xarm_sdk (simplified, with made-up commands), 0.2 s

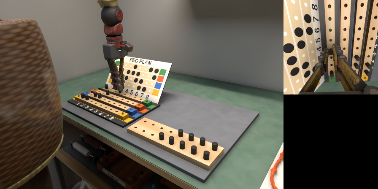R 496 -92 71, 0 0 -100, -97 26 0, 11. Camera -222 -580 386, 81 43 -39, 45 -89 -6
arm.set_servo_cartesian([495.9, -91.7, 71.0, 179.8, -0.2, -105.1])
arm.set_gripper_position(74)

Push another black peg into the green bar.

arm.set_servo_cartesian([495.4, -91.5, 57.8, 179.8, -0.3, -105.1])
arm.set_gripper_position(1)
